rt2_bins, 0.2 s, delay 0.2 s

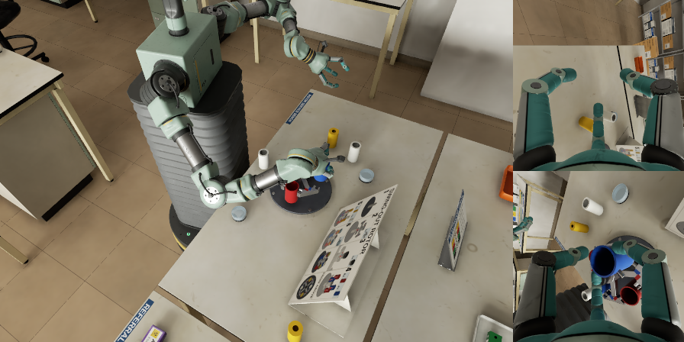R 577 -147 224, 21 71 -68, -19 -65 -74, 44, tips 0 -25 144, 30 13 146, -30 13 146. L 546 340 229, 80 18 -57, 56 13 82, 72, tips 0 44 147, 38 -22 147, -38 -22 146. Base. Camera 644 -963 1159, -23 59 -78, 95 31 -4

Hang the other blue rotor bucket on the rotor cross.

0 128 128 123 128 128 128 202 128 128 128 128 128 128 128 128 128 128 128 128 128 128 128 126 128 128 128 128 128 128 128 128 128 128 128 128
